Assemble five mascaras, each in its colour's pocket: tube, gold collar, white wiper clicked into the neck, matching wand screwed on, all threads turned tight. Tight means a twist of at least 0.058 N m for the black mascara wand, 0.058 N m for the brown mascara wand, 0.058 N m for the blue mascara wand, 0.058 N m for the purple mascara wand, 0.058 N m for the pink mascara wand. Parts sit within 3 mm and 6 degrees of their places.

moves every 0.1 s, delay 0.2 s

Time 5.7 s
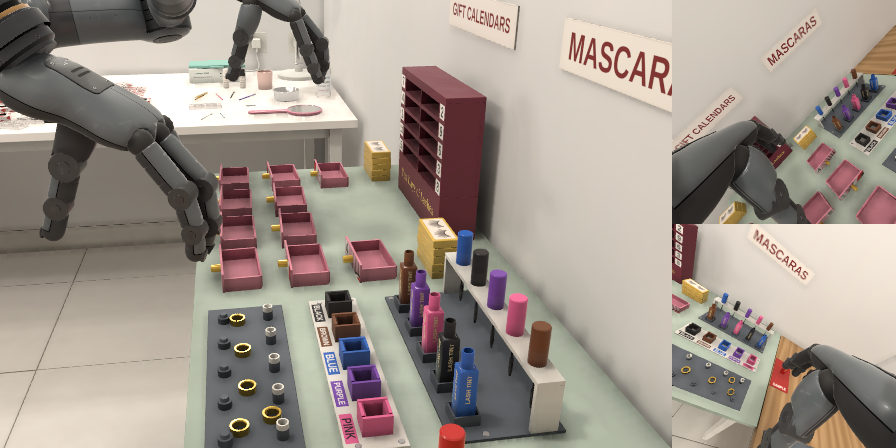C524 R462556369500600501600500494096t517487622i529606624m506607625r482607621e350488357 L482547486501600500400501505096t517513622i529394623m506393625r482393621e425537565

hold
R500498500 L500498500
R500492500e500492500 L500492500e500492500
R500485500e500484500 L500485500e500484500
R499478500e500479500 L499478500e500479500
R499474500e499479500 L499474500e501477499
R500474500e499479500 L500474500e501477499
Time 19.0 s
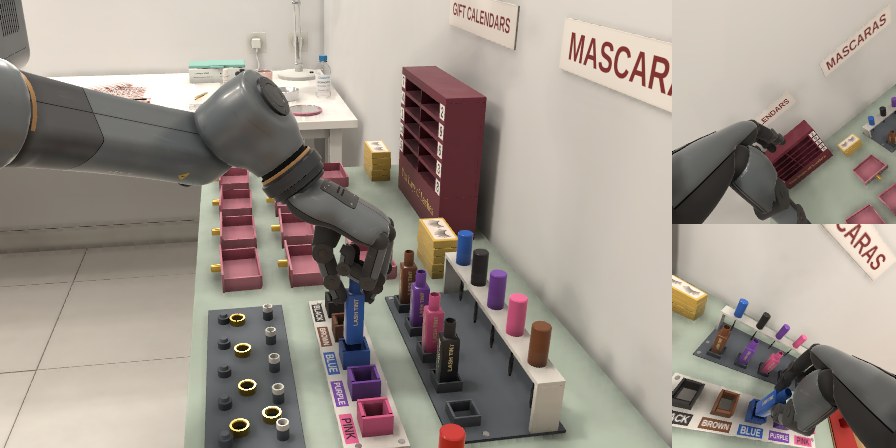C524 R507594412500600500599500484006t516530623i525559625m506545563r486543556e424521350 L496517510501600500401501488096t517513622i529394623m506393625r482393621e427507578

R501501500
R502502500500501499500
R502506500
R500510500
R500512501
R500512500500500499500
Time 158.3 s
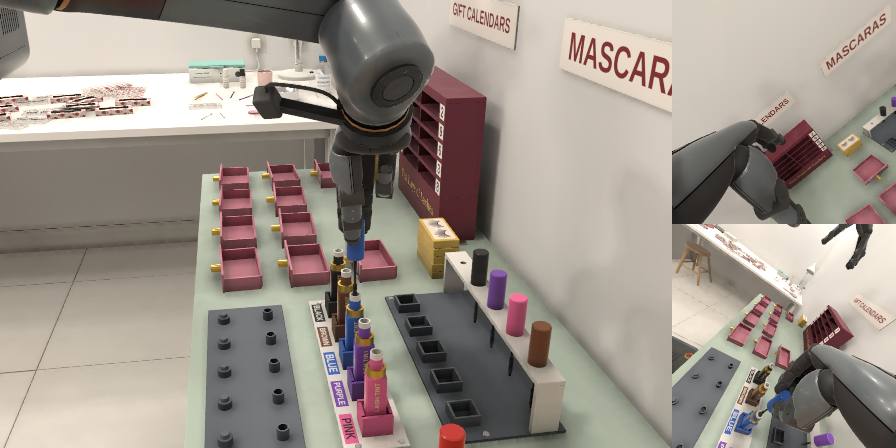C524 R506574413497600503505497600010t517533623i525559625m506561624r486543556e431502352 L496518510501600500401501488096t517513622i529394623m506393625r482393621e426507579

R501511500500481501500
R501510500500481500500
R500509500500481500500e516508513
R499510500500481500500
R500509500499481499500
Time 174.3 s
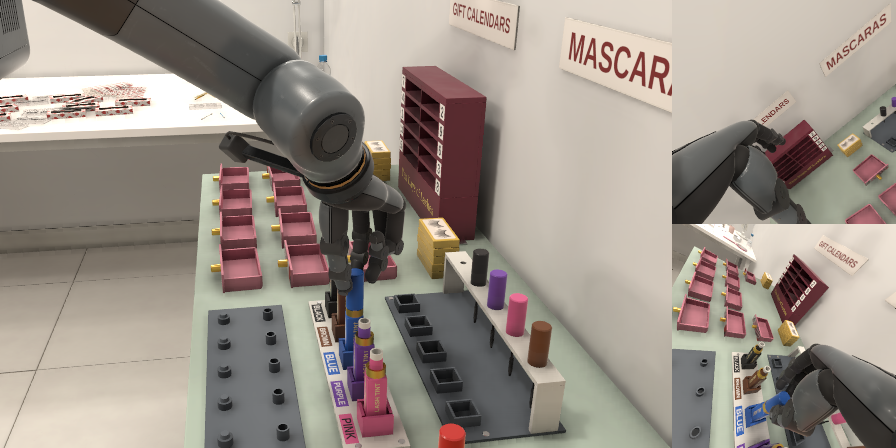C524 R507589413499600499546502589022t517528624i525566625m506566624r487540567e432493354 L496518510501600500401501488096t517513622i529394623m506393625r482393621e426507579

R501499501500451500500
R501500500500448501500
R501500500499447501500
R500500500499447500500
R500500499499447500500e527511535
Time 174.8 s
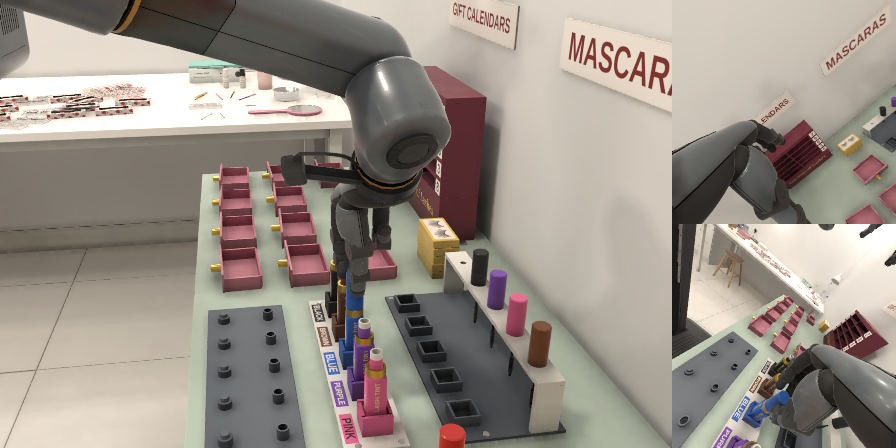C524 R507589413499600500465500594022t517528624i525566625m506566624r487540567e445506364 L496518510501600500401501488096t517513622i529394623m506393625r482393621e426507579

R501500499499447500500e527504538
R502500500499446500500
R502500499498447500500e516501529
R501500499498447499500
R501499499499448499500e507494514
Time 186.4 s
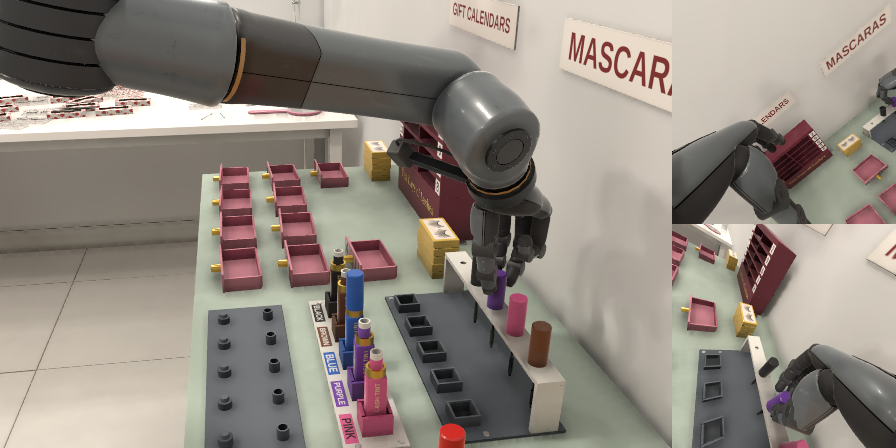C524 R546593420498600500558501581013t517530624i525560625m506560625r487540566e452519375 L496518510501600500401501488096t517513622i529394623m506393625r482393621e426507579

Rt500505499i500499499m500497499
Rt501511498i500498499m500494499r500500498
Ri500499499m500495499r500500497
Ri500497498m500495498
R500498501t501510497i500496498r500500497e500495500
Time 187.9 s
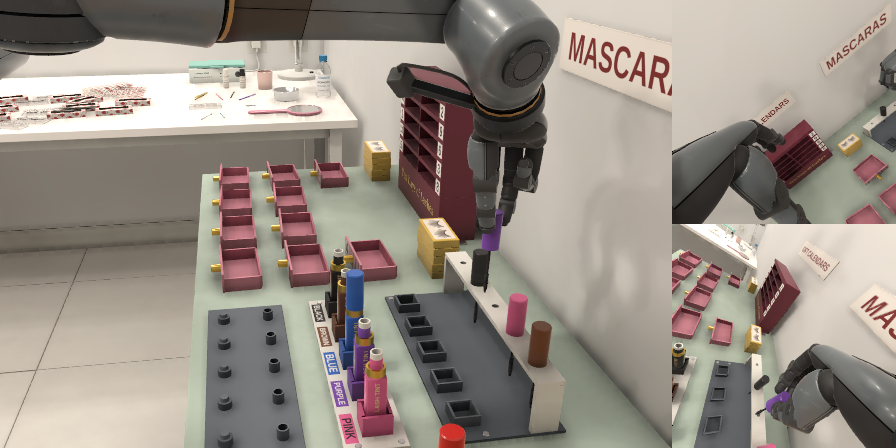C524 R539572417500600500538500593010t517532623i525558624m506559624r487542557e447509366 L496518510501600500401501488096t517513622i529394623m506393625r482393621e426507579

R456491476501488501500
R458493477501488501500
R461495479501489501500
R468498483501489501500
R477500488501489501500e490492494
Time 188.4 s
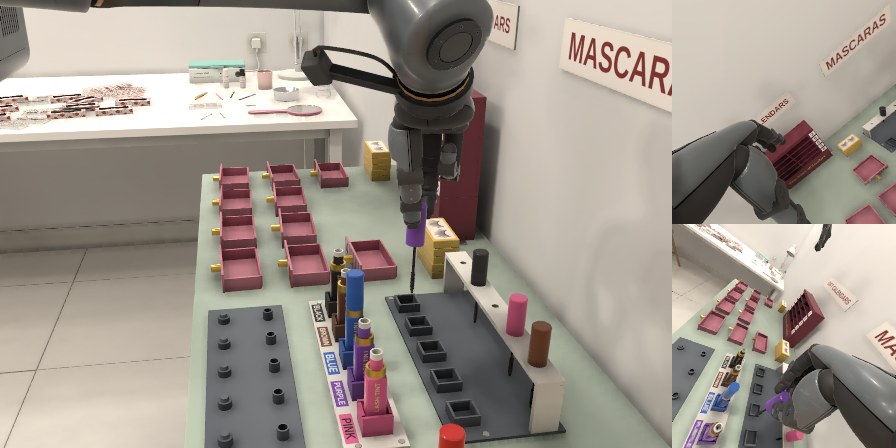C524 R517566405500600502517498599010t517532623i525558624m506559625r486543556e431502352 L496518510501600500401501488096t517513622i529394623m506393625r482393621e427507579

R488501494500493501500
R497501498
hold
hold
R499505499501500499500
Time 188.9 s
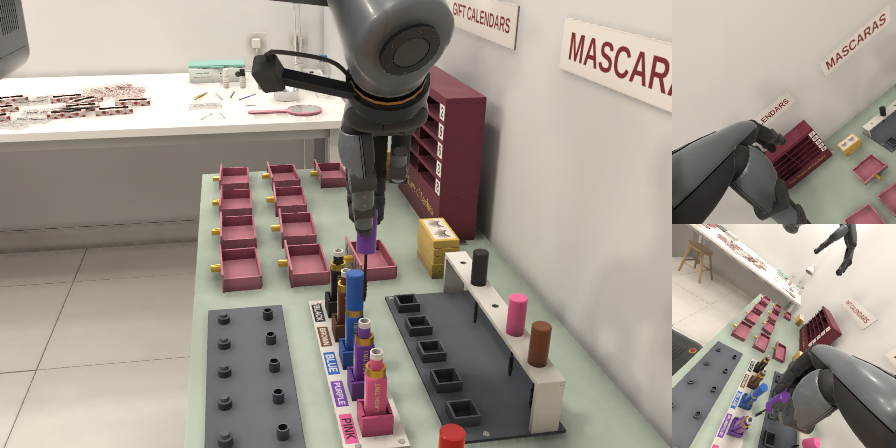C524 R509566400499600502505498600010t517532623i524558624m506559625r486543556e428500350 L496518510501600500401501488096t517513622i529394623m506393625r482393621e426507579

R499511498
R499512498501500499500
R500510499
R500508500
R500507501
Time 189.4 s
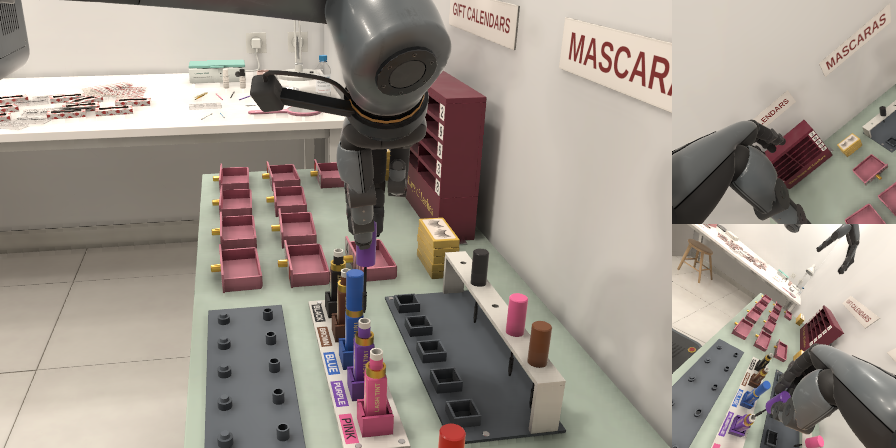C524 R508570400500600504505496600010t517532623i524558624m506559625r486543556e428502350 L496518510501600500401501488096t517513622i529394623m506393625r482393621e426507579

R499507500
R499508500
hold
hold
hold
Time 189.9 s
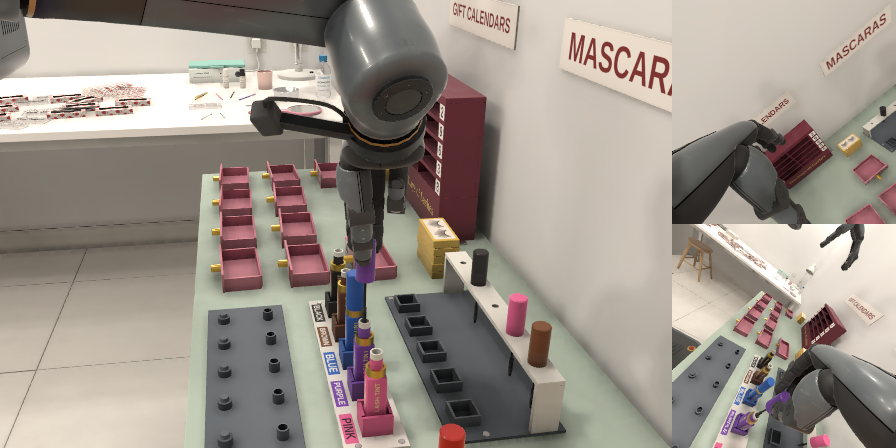C524 R508574400500600504505496600010t517532623i525558624m506559625r486543556e428503350 L496518510501600500401501488096t517513622i529394623m506393625r482393621e426507579

Rt500512497m500491496
R500500500
hold
hold
R500503500500493500500
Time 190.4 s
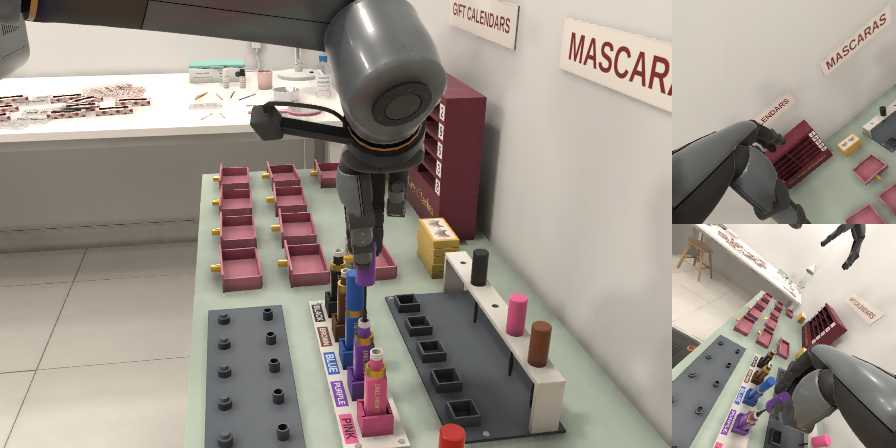C524 R508575400500600504505496600010t517532623i524558624m506559625r486543556e428503350 L496518510501600500401501488096t517513622i529394623m506393625r482393621e426507579

R500506500500486500500
R500507500500483500500
R500507500500483500500
R500507500500483500500
R500507499499483500500
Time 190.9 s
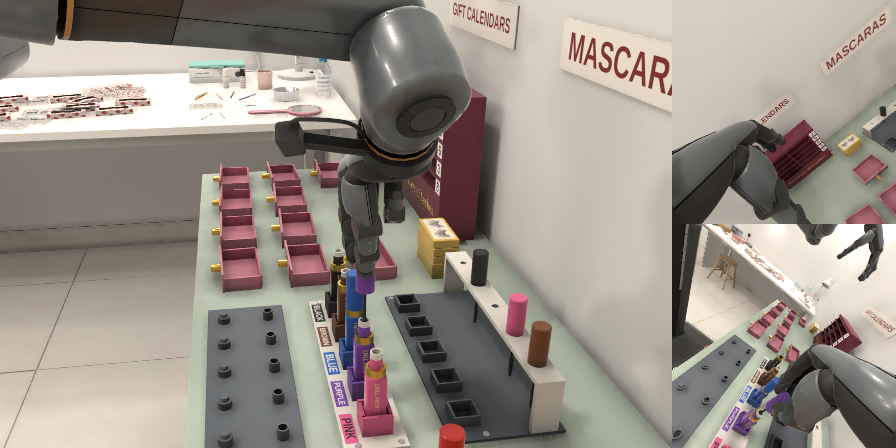C524 R508577400500600504482496598010t517532623i524558624m506559625r486543556e433508354 L496518510501600500401501488096t517513622i529394623m506393625r482393621e426507579

R500507499499483500500
R500508500499483500500
R501508500499483500500e514505513
R500507500499483500500
R500507500499484500500
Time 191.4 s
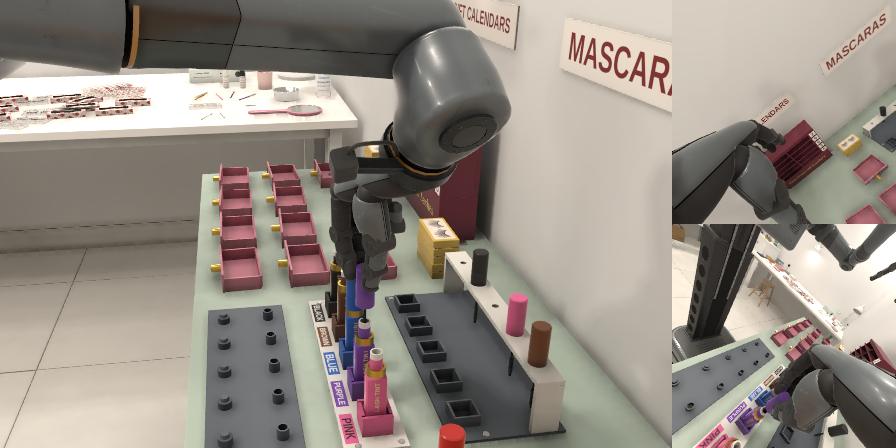C524 R508582400499600503451496587010t517532623i524558624m506559625r486543556e441512360 L496518510501600500401501488096t517513622i529394623m506393625r482393621e426507579

R500508500499483500500
R500507500499483500500
R500507500499483500500
R500506500499484499500
R500505500499484499500
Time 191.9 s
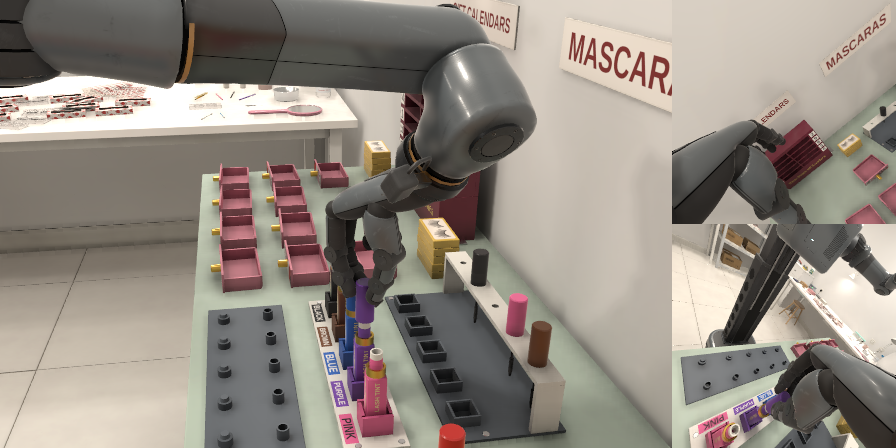C524 R508586399498600502426497567010t517532623i524558624m506559625r486543556e447516367 L496518510501600500401501488096t517513622i529394623m506393625r482393621e426507579

R500505500499483500500
R500504500499484500500
R500504501500490499500
R500505500500498499500
R499503500500507500500e500498498
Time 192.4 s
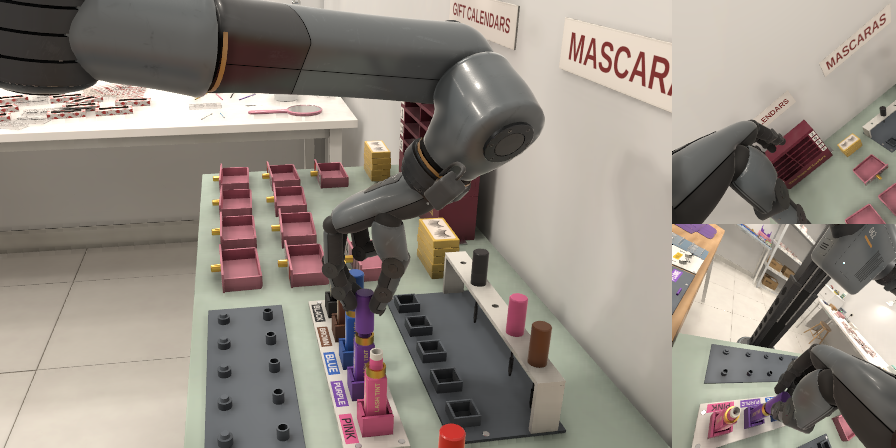C524 R508588400499600501411499545010t517532623i524558624m506559625r486543556e450518371 L496518510501600500401501488096t517513622i529394623m506393625r482393621e426507579

R499503500500515500500
R499503500500525500500
R499503500500534501500
R500503500500543501500
R500503501500549500500e471489469
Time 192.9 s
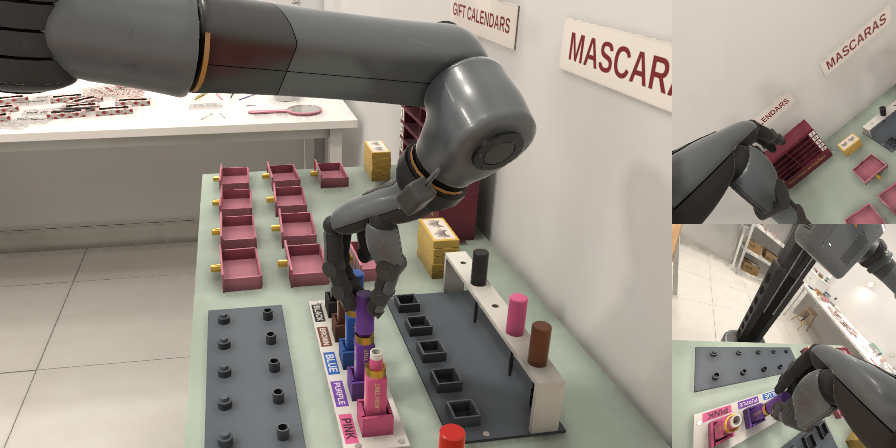C524 R508588400499600500431499572010t517532623i524558624m506559624r486543556e446517366 L496518510501600500401501488096t517513622i529394623m506393625r482393621e426507579

R499503501500552500500
R500503501501553500500
R500503501501552500500
R500503501501550500500i500497499m500491496e473474483
R500503500501543500500
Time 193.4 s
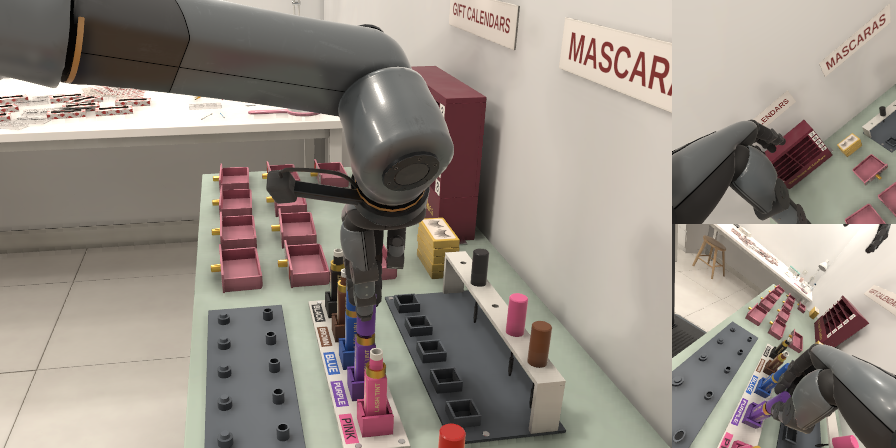C524 R509589400499600499517501598010t517532623i524558624m506558624r486543556e429509351 L496518510501600500401501488096t517513622i529394623m506393625r482393621e426507579

R500503500501535500500
R501503500501530500500
R501503500501529500500
R500503501501528500500e494494498
R499503502501527501500
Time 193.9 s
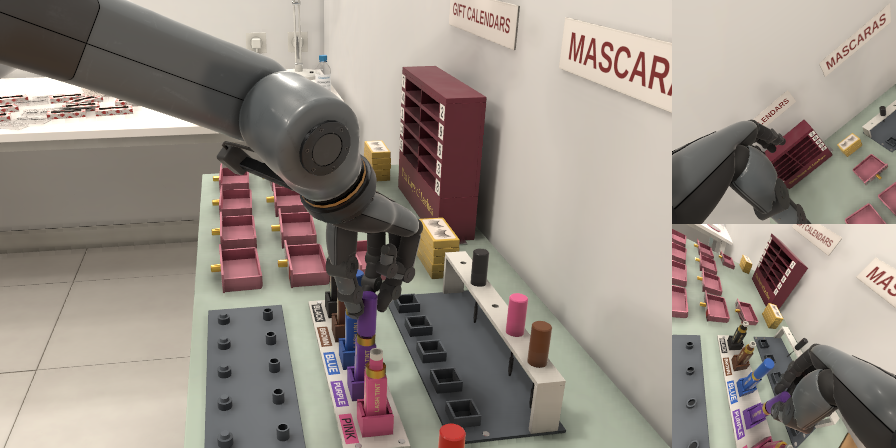C524 R510589400499600499574501567010t517532624i524558624m506558624r486543556e421500347 L496518510501600500401501488096t517513622i529394623m506393625r482393621e426507579

R499503501501526501500
R500503500500531500500
R501503500500538500500
R501503499501544500500
R501503499500549500500
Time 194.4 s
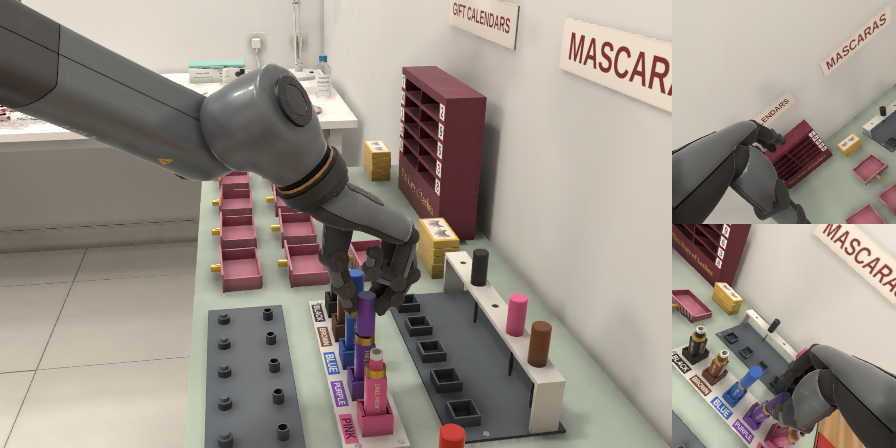C524 R510589400498600499599502517010t517532624i524558624m506558624r486543556e419503346 L496518510501600500401501488096t517513622i529394623m506393625r482393621e426507579

R501503499500551500500
R501503500500552500500
R501503499499553500500e530527521
R500503498499552500500
R499503499499550500500
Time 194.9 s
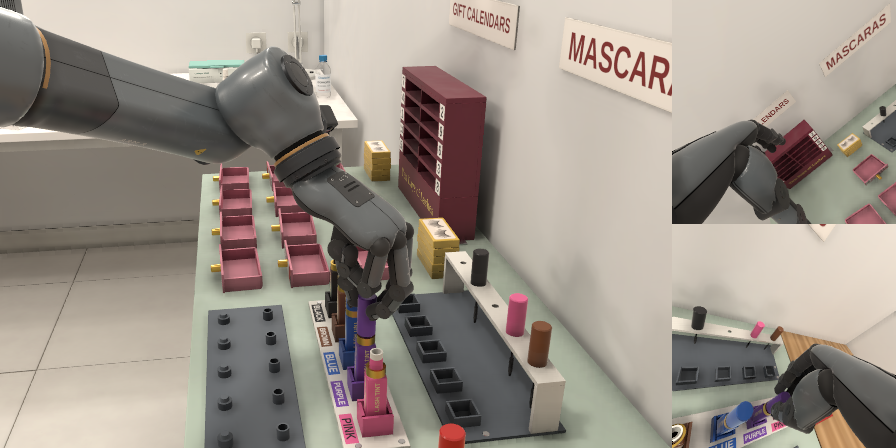C524 R510589400499600501573501431010t517532624i524558624m506558624r486543556e430516352 L496517510501600500401501488096t517513622i529394623m506393625r482393621e426507579

R499502499500544501500e524520525
R499502500500534501500
R499502500499519500500
hold
hold
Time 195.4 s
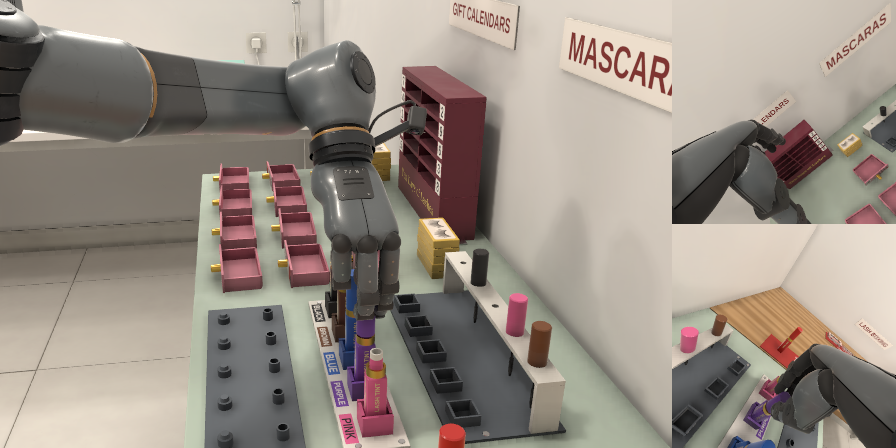C524 R510589400499600500513500401010t517531624i524558624m506558624r486543556e441525363 L496518510501600500401501488096t517513622i529394623m506393625r482393621e426507579

hold
R500500501500503501500t500508498i500498499m500494497
R499499502500505501500t500502500i500499500m500498500
Rt500499500i500501500m500501500
R500499501500499500500t500499500i500502500m500501500
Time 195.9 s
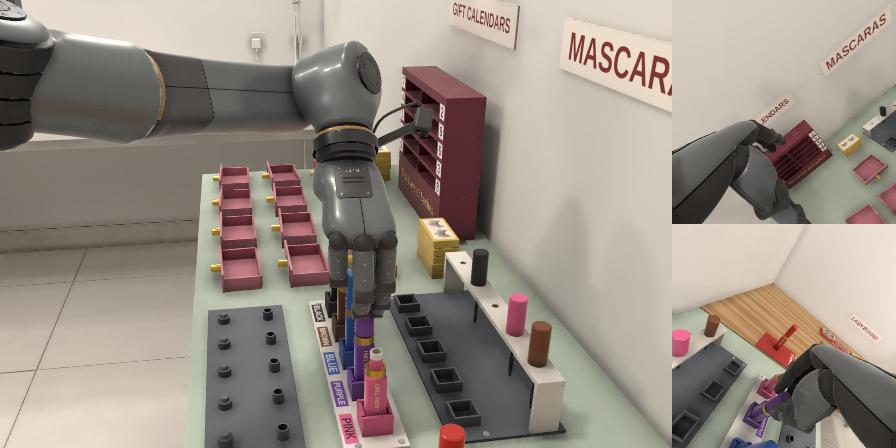C524 R509589400498600500509500400011t517531624i525558624m506559624r486543556e441525364 L496518510501600500401501488096t517513622i529394623m506393625r482393621e426507579

R500499500500490500500t500499500i500502500m500502500
R499499500500479500500t500498500i500503500m500503500
R499500500501465500500t500496499i500504500m500504499
R499500500501454500500t500497500i500504500m500504500r500500501e475477473
R498500500501449500500t500500499i500504500m500503500r500499505
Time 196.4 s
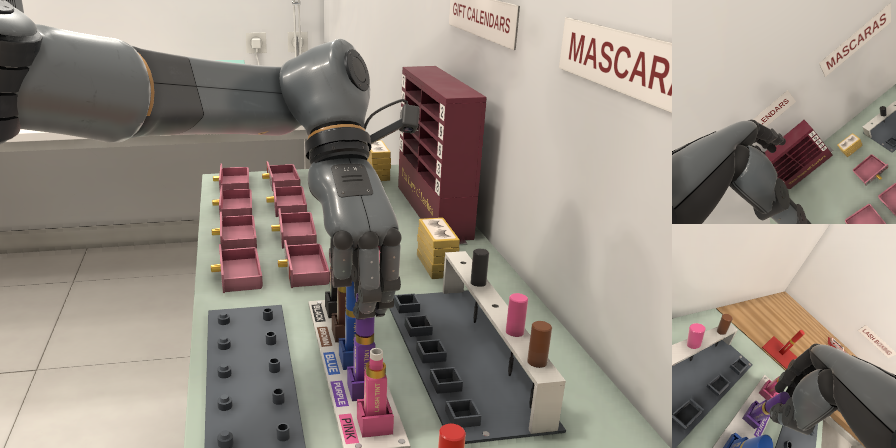C524 R510588400498600500538501408018t517528624i525562624m506563624r486543556e437522359 L496518510501600500401501488096t517513622i529394623m506393625r482393621e426507579

R499500500501448500500t500501500
R499500500501447500500r500499505
R499500500501448500500r500499505e473469484
R498500500501447500500t500501500r500499505
R499499500502449500500
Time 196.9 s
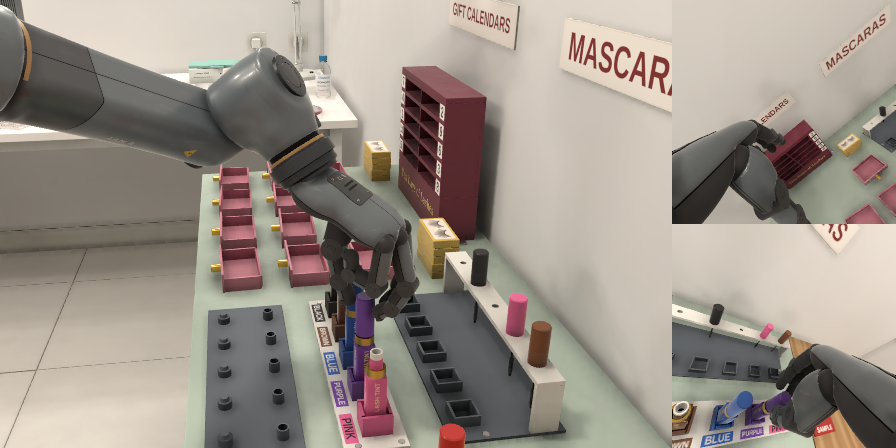C524 R509589400498600499598502479022t517527623i525566624m506565624r487541563e422508347 L496518510501600500401501488096t517513622i529394623m506393625r482393621e426507579

R500499499502459499500e493480498
R501499499502469499500
R501499499501473500500e506484504
R500499499500474500500
R500499498500475499500
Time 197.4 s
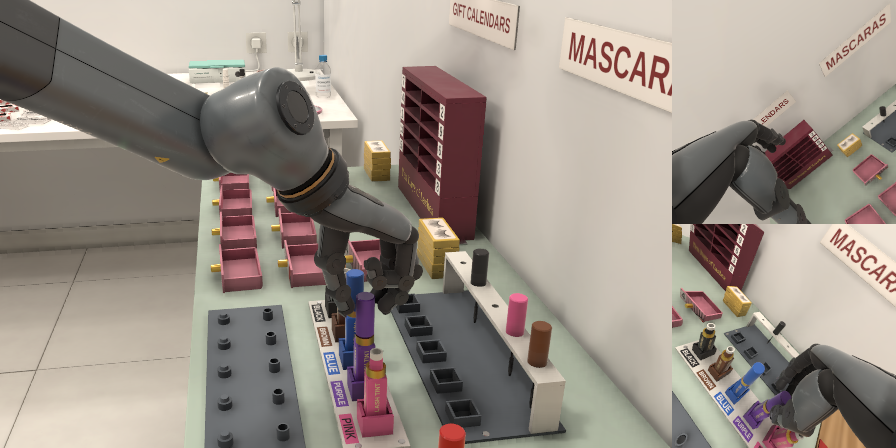C524 R509589400498600500587502549021t517528623i525566624m506565624r487541566e420498347 L496517510501600500401501488096t517513622i529394623m506393625r482393621e426507579

R499501499500475500500
R500500501500474500500
R499500501500473501500
R499500500500466501500
R500500500500457500500e523517512
